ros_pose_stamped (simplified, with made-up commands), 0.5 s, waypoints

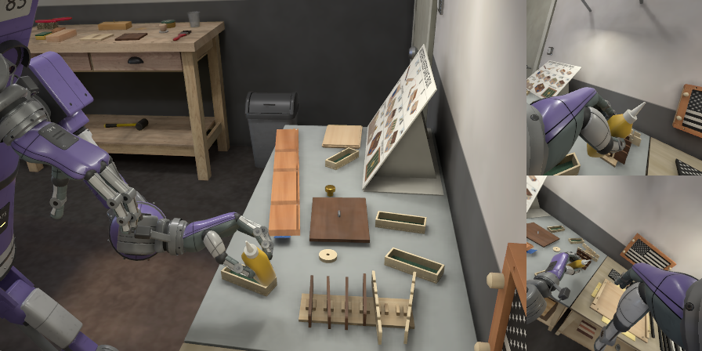R 416 -213 1159, 0 0 -100, 100 0 0, 96, tips 15 -12 123, 21 106 124, 4 106 125, -13 107 122. L 600 -62 984, 81 -36 -46, -56 -71 -43, 28, tips 15 -22 125, 21 -65 125, 4 -67 125, -12 -67 121. Base. Camera 786 -732 1507, -21 86 -46, 98 21 -6
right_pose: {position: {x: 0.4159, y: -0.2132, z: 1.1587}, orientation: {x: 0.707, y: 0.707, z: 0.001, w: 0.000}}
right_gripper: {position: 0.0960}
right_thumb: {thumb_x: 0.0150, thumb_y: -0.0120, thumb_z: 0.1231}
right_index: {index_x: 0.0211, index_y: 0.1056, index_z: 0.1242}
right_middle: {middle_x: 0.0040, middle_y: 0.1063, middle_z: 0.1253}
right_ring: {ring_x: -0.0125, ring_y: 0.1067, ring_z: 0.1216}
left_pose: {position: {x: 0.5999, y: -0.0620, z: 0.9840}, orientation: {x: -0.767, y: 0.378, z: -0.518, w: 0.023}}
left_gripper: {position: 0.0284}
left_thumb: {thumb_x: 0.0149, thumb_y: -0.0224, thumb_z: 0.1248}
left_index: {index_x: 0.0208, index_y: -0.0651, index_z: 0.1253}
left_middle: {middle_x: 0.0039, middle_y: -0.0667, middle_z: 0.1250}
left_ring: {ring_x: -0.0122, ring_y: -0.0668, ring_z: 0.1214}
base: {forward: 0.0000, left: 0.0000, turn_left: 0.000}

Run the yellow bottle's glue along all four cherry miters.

left_pose: {position: {x: 0.5940, y: -0.0836, z: 0.9791}, orientation: {x: -0.773, y: 0.258, z: -0.568, w: -0.115}}
left_gripper: {position: 0.0136}
left_thumb: {thumb_x: 0.0165, thumb_y: -0.0364, thumb_z: 0.1218}
left_index: {index_x: 0.0203, index_y: -0.0558, index_z: 0.1228}
left_middle: {middle_x: 0.0040, middle_y: -0.0653, middle_z: 0.1247}
left_ring: {ring_x: -0.0121, ring_y: -0.0660, ring_z: 0.1211}
base: {forward: 0.0000, left: 0.0002, turn_left: 0.000}
